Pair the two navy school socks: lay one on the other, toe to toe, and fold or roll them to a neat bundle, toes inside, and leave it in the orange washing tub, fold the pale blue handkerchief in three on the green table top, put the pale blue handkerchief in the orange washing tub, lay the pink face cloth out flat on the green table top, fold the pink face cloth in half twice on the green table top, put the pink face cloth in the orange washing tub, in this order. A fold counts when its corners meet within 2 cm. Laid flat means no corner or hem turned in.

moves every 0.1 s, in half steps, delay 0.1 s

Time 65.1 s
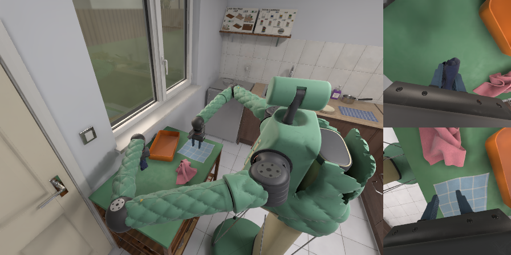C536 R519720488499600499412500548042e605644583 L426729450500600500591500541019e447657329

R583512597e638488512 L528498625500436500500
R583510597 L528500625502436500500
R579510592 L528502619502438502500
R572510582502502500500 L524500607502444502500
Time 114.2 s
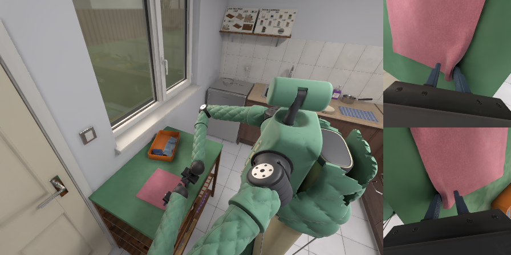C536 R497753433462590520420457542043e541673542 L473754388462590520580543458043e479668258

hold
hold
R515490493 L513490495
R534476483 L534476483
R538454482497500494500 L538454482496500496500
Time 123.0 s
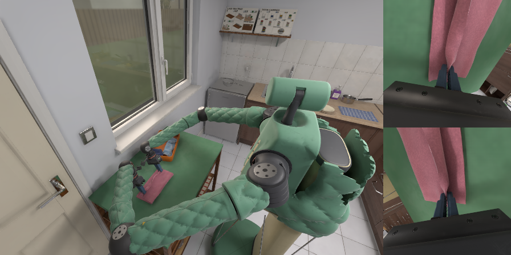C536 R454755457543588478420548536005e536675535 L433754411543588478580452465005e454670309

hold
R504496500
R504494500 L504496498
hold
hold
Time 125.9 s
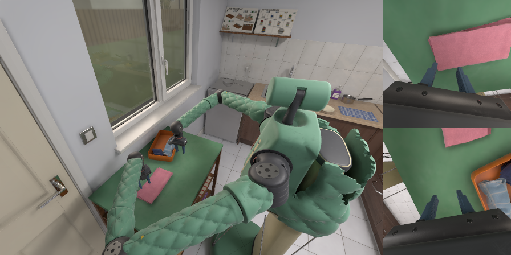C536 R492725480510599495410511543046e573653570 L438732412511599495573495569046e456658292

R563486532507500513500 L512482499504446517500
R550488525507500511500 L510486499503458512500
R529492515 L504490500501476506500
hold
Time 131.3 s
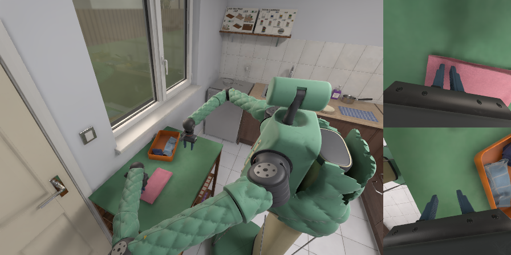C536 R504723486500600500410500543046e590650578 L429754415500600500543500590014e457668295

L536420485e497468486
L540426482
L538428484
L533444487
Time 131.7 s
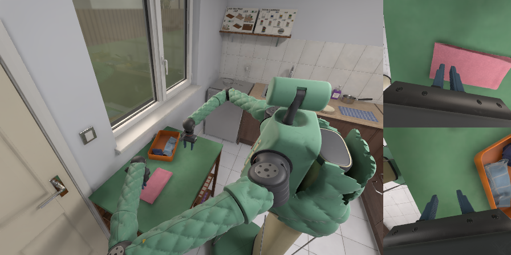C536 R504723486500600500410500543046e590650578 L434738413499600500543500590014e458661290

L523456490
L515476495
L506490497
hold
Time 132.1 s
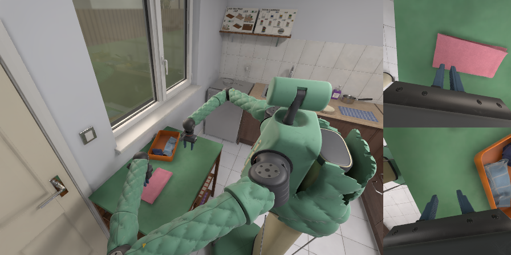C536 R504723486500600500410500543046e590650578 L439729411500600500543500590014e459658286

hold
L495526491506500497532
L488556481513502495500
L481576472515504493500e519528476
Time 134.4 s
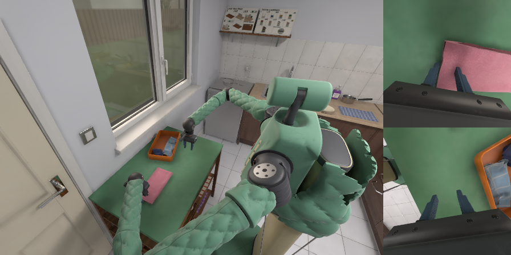C536 R504723486500600500410500543046e590650578 L435757405507599513545485588038e465669280

L509502511
L507502509502500500491
L507500509
L505500507500500500491
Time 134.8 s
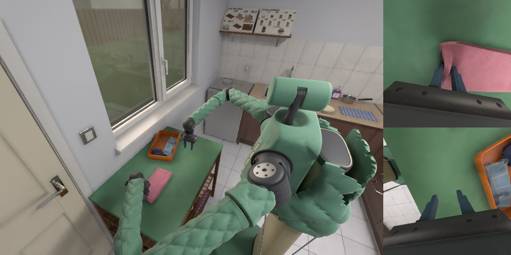C536 R504723486500600500410500543046e590650578 L435757407506599514545485588020e464670281

L507502507
L505502507500500500494
L507502509
L507502507e490500519
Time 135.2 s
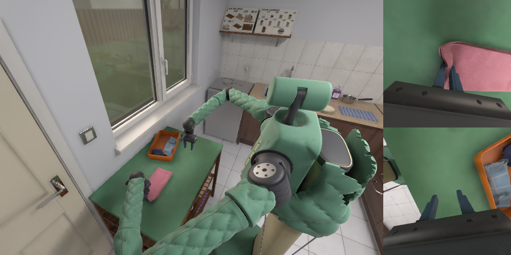C536 R504723486500600500410500543046e590650578 L436757408507599514545484588011e464670282

Le492502517
L506502505500500500495
hold
hold
L507474511489502505505
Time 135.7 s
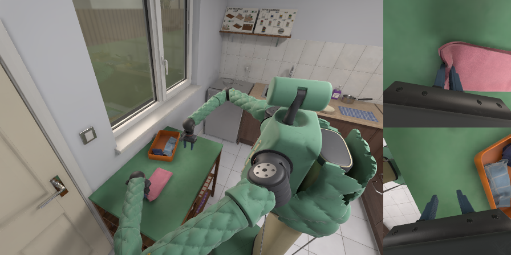C536 R504723486500600500410500543046e590650578 L436757408507599514545485588011e464669282

L512446521479500510500
L520426540477498512505
L525420551479498512505
L532426563481496508500e459478592
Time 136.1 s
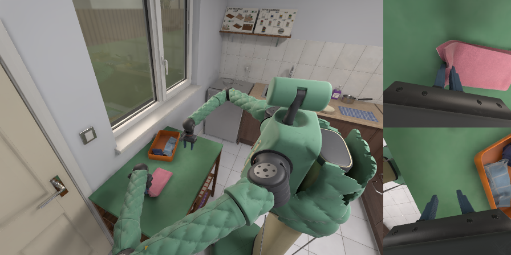C536 R504723486500600500410500543046e590650578 L438748412501600503545497589010e460666289

L535438574483494506500
L540462584481494510500
L542488585477496512500
L540508584475496512500
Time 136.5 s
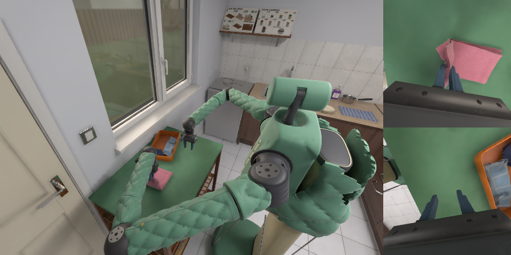C536 R504723486500600500410500543046e590650578 L445736427495599490542511590010e452663308

L536518578477496512500e484514639
L532520563481498510500e492512618
L525514549485498509500e498512596
L515508528491498505500e500508560
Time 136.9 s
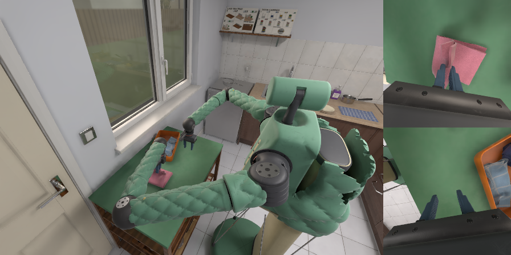C536 R504723487500600500410500543046e590650578 L452739444488595473538530588010e448665334

Le501506526
hold
hold
L502498498
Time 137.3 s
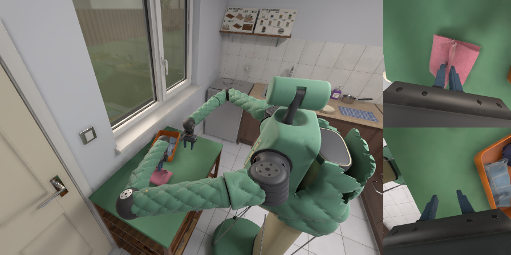C536 R505723487500600500410500543046e590650578 L454740448486594469536534587010e448666341

hold
hold
hold
hold
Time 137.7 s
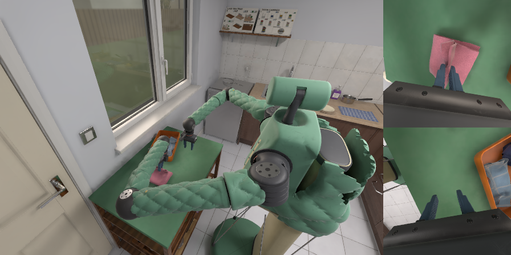C536 R505723487500600500410500543046e590650578 L454741448486594469537534587010e448666341

L505514509494502501500
L510528519487504505500
L513536527483504504500
L511534527485502505500e504498577
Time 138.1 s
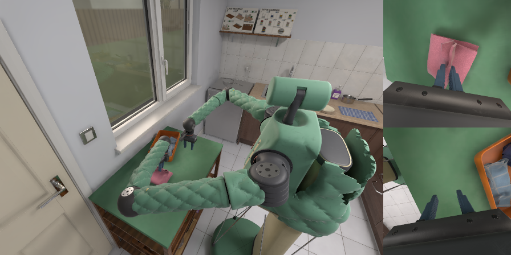C536 R505723486500600500410500543046e590650578 L455744450484593465537538585010e449667346

L510530523487502505500e501480572
L507520515491502505500e502484557
L505510507496502502500
hold
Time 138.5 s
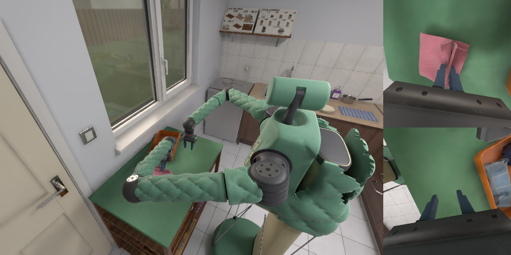C536 R505723487500600499410500543046e590650578 L457750455481588457537547580011e449665359

hold
hold
R502498498500500500510 L500498498500500500540
L500498498500500500540
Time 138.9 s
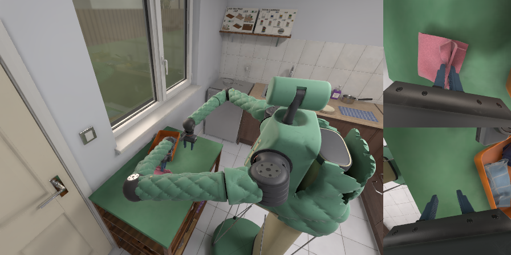C536 R505723486500600500410500543046e589650578 L457751455481588457538547580011e449665360

L502496498500500500540
L502496498500500500540
L500496498500500500524
L500498498
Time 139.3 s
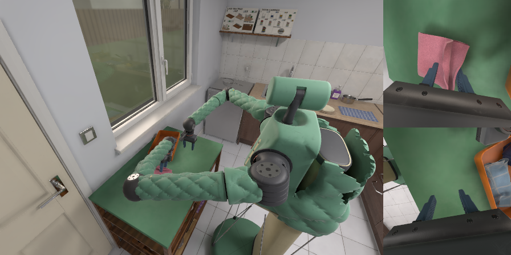C536 R505723487500600499410500543056e590650578 L457751456481588456538548579051e449665360

hold
R500496498
L502492498
L506464505e496478516
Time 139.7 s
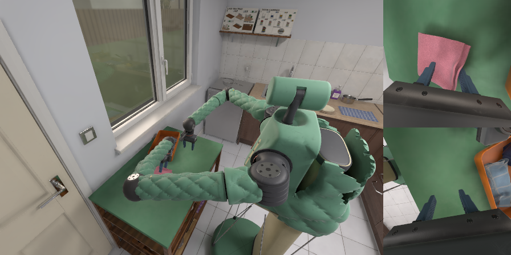C536 R505723487500600500410500543056e590650578 L457751456481588456538548579056e449665360

R500498496 L507434511500502500500e490438523
R493500489498500502500 L504416500505512494500e486428501
R484502478496500504500 L502416482509524487500e486444462
R468506461492500503500 L500446462515542473500e488472422
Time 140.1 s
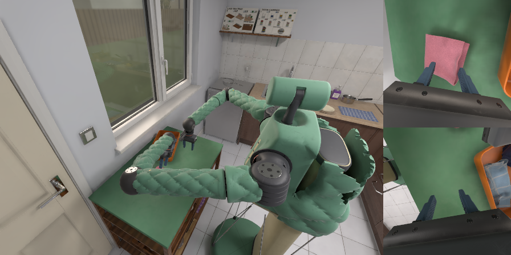C536 R504723486500600499410500543056e589650577 L458740457480589458541546578056e447654360

R453510449489502505500 L499476452520560464500e492490399
R445512442487502507500 L500496444524572462500e500514381
R447512444485500509500 L501498446527574467500e507524374
R449512445485500509500 L501496446531576473500
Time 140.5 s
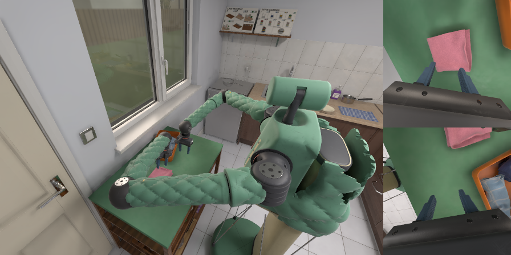C536 R495725477496600492410500544056e581654574 L458733448488597477578523559056e445650339

R451512447485502509500 L503494448532576477500
R451510447485502509500 L503494446534574483500
R451512447485500507500 L501494446535574487500
R455512449487500507500e459528472 L501494450535570491500e535510395
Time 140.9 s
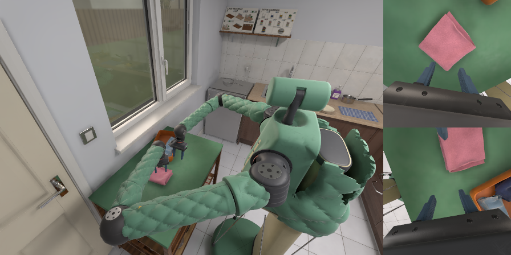C536 R484728466491598481410500544056e573660569 L458732437500600504599500510056e449653311

R456508453489500507500e463524472 L500494456535562495500e531504409
R465506464489502505500e472522477 L502494464528552497500
R475506471491502505500 L503496470522540498500
R485502486 L504494484514524499500
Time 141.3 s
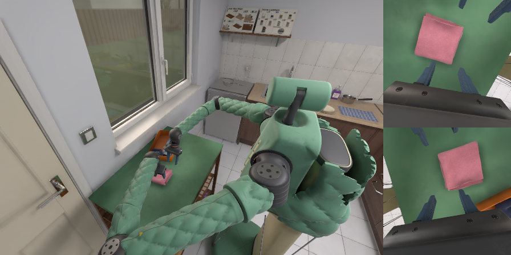C536 R475731457487596474410500544056e566665564 L458732428510597523595498469056e456653290

R498498496498500502500 L504496496
hold
hold
R473510505500500500460
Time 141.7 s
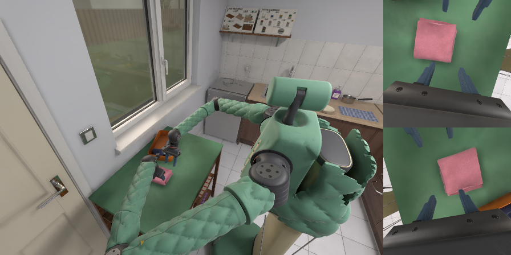C536 R472731454486595471411500545056e565666563 L458731426514594530589500455056e458654286

R443524510500500500460
R422534514500500500460
R420538516
R430546515e459522464
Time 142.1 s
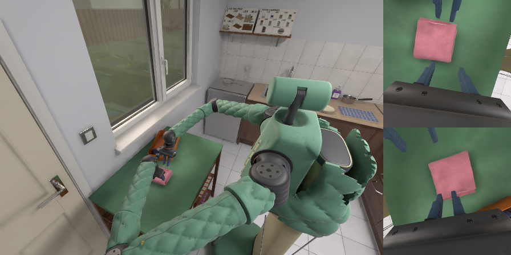C536 R462736456486595471411501545014e560669559 L458731425514594530590500456056e458654286

R449554511e467526467
R475552508e480530474
R494546503e490528481 L504496500
R502526502
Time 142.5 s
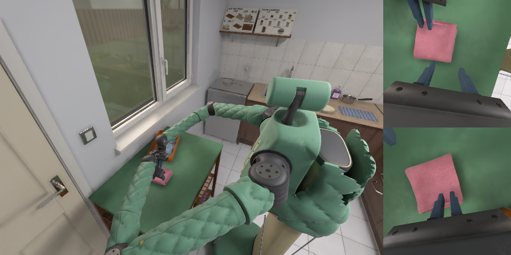C536 R450747458486595470411501545015e555673553 L458731426514594530590500455056e458654286

hold
hold
R502496498500500500497
hold
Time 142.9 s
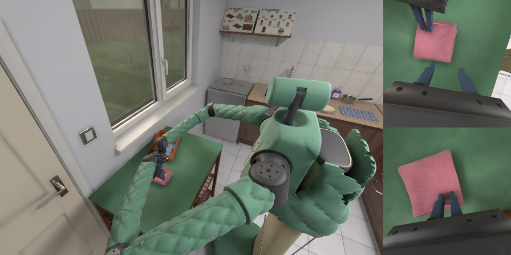C536 R450751458486595471411500545015e555675553 L458731425514594530590500456056e458654286

hold
R502500502
R504504502
R504506500
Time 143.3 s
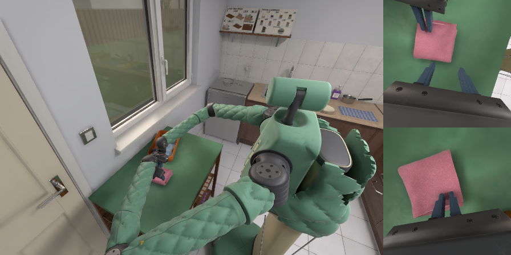C536 R450751458486595471411501545012e555675552 L458731425514594530590500456056e458654286

R502506500500500502503
R502508500
R502510500
R502510500
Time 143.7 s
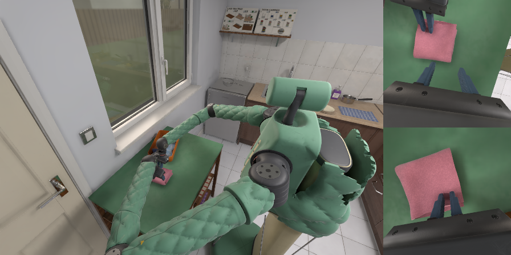C536 R450753458485594471411500545014e555676552 L458731425514594530590500456056e458654286

R504494500
hold
hold
R502500500500500500497
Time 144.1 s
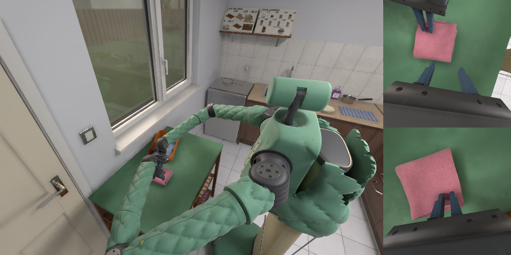C536 R450753458485594471411500545014e555676552 L458731425514594530590500456056e458654286

hold
hold
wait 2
R504500500
R506500501
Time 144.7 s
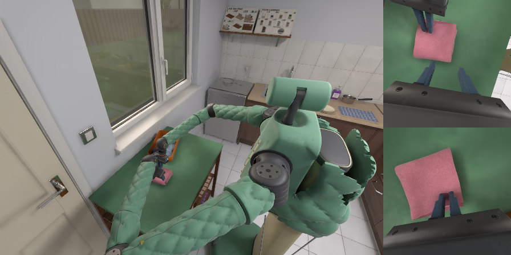C536 R450753458485594471411500545012e555676552 L458731425514594530590500456056e458654286

R510500501500500500503
R512500499
R512500499
R512498499
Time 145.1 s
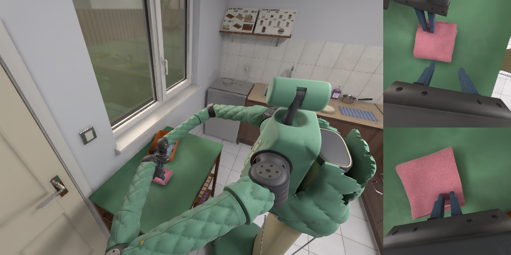C536 R451753458485594471411500545015e556677553 L458731425514594530590500456056e458654286

R512494499500500500497
R514470499
R518442500
R539428496
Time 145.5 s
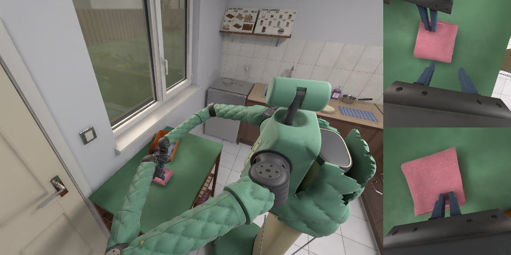C536 R453752458485594471411500545011e557676554 L458731425514594530590500456056e458654286

R559434490e516470522
R569444489500498498500
R565448488
R555458491500500498503
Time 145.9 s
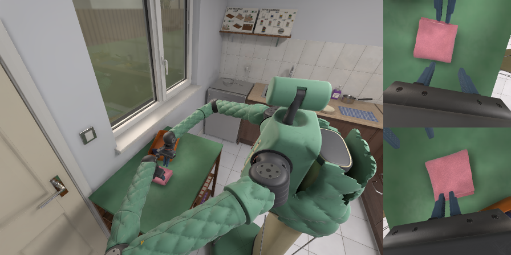C536 R465737456485595471410500544012e562669559 L458731425514594530590500456056e458654286

R543468492
R524482496500500500500
hold
hold
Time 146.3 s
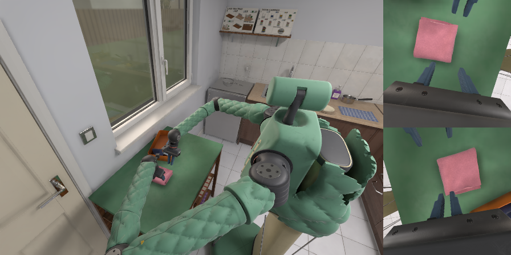C536 R472731454486595471411500545015e565667563 L458731425514594530590500456056e458654286

hold
hold
hold
R500522498503500506540 L507522511503498506500
R498550496507500513540 L512550521507494513500
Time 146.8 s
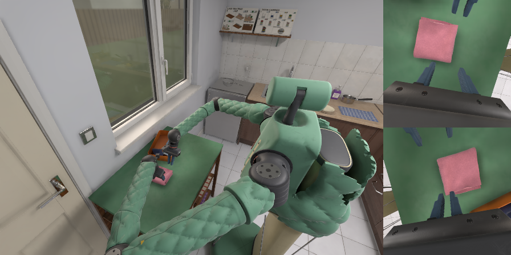C536 R472732454485595471410499545015e565667563 L458732426514594530590501456056e458654286

R496568496508498517533 L515568528508492517500
R494568497508498519500e501536488 L511570529508492519500
R496566498505500515500e499536486 L510566521507496515500
R498558498503500508500e499536486 L509558513503498508500
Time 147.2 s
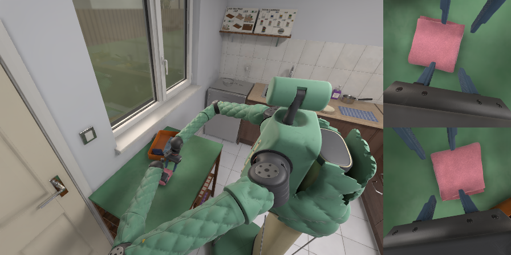C536 R471747453475594477411487543055e566673561 L460746431501593536591514461056e458661289

R502544498e497526488 L506542505
R504532498 L504532502
R502514500 L502516500
L504506500
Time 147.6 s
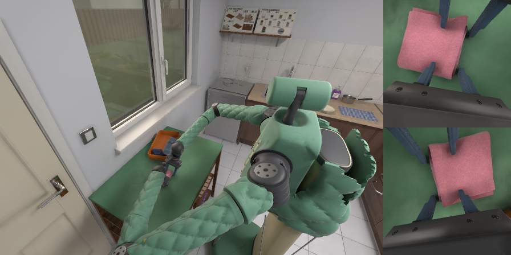C536 R471755453473593477411484543056e566678559 L460755432499593536591516461056e459667291

hold
hold
R502502500
R502504500
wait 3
R502504502500500500491 L502500502500500498491
R500504502 L500500502
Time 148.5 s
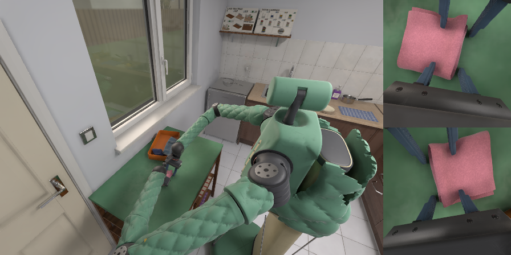C536 R471756453472593477411484543055e566679559 L461755432498593537591517461056e459667291

R498504504 L498500502
R496504504500500500491 L498500504
R498502504 L498500504498500500491
R498504502498500498491 L498500504
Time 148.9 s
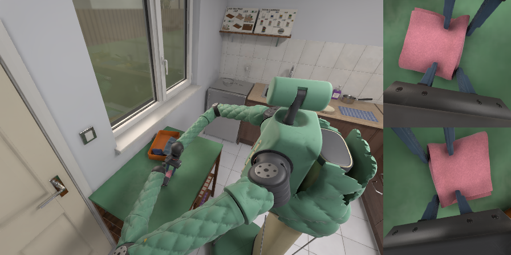C536 R470756454472593478411483543040e566679559 L460755433499593537591516461047e459667292

R498504504 L500502502498500500491
R500504502500500498491 L498500502
R498504502 L500502502500500498491
R500504500500500498491 L498502502
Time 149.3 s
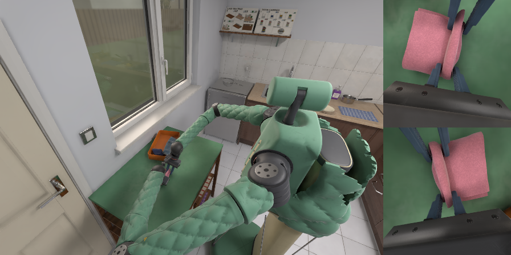C536 R468755454472593478411483543023e566678559 L459755433498593536591517462030e458667292

R498504502 L500502502498500498491
R500506502498500498492 L498502502
R498506502 L500504502500500498492
R498506502 L498504504500500500500
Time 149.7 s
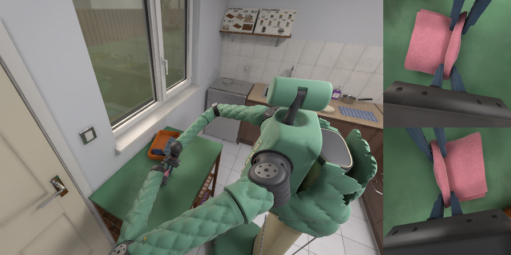C536 R468755455472593478411484543016e566678559 L458755434499593536591516462018e458667293

R496506502 L496504504
R494506503500500498493 L496504504
R493506505 L494504503500500498493
R493506505 L494504503
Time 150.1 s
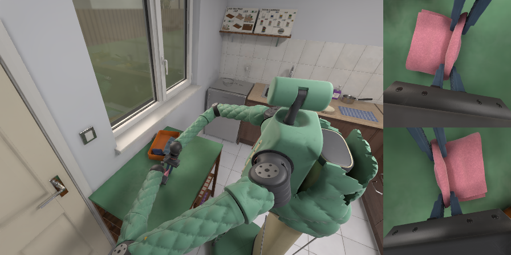C536 R467755455473594478411484543015e565678558 L457755434499593536591516461016e458667293

hold
hold
R496506504
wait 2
R489474505500502502505 L490474503500500502505e493486507
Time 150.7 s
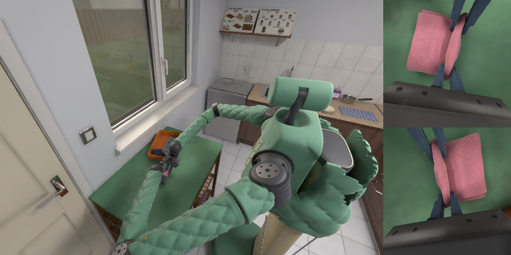C536 R467755455473594477411485543015e565678558 L457755434500593537591515461014e458667293

R481440506 L481438504e490468503
R475408506500500500500 L477408506e488454501
R476388504 L476388504
R473380505e474442501 L474380503
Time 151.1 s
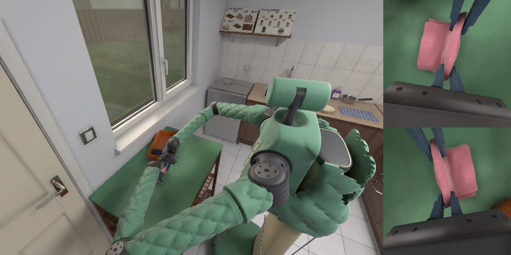C536 R462745456473594477411485544015e563673559 L453745435499593536591516461014e457661292

R471388511e476442502 L473386509
R474400538500498502500 L476400538500496502500
R485422569502494504500 L487422567500494504500
R500450599501492506500 L508448597501492506500
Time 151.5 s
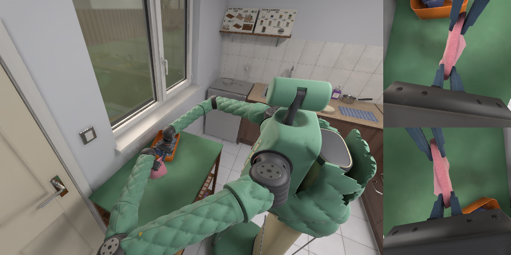C536 R456722459472593478411484543015e560660561 L447722438498593537591517462014e454651293

R515474612501492508500 L523474609501488506500e469504609
R525490615501492508500 L531490614503488508500e472508616
R525492613501490506500 L533490612503488508500e478512620
R523492613503490506500 L533492610503488508500e484516625
